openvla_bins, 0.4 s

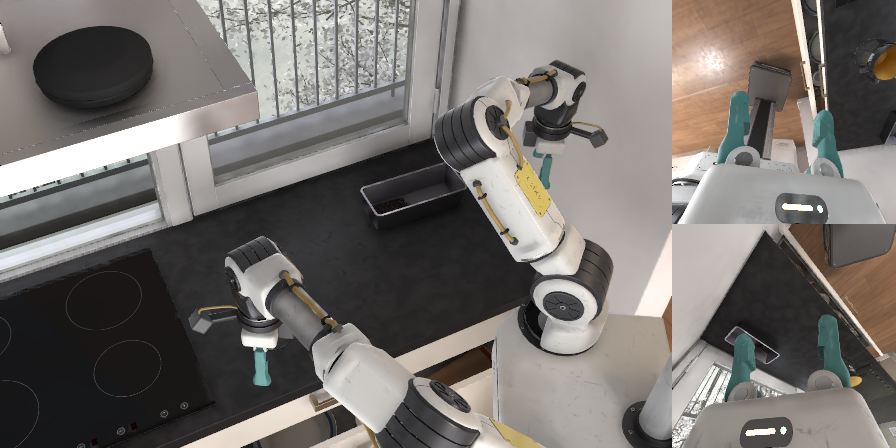R 385 -106 1502, 1 69 73, -11 72 -68, 72. L -101 188 1172, 1 69 73, 11 -72 68, 72. Camera 1355, -1 -69 -73

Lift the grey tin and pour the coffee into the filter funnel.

128 148 149 128 128 128 255 128 148 149 128 128 128 255
